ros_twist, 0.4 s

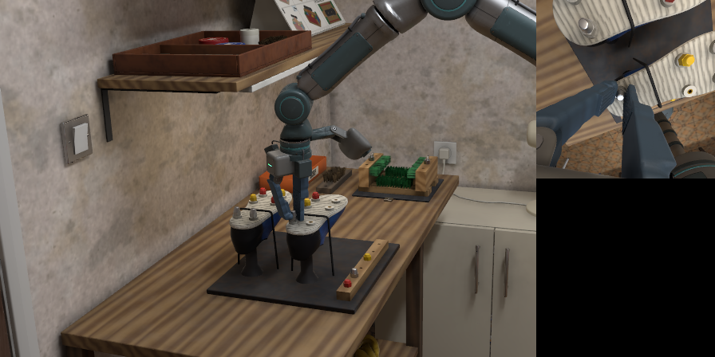R 687 -62 988, 3 -6 -100, -82 -58 1, 14. Camera 476 1542 1557, 16 -94 -29, -99 -15 -5

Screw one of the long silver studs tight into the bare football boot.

twist: {linear: {x: -0.003, y: 0.014, z: -0.002}, angular: {x: 0.17, y: -0.06, z: -1.99}}
gripper: {position: 0.009}
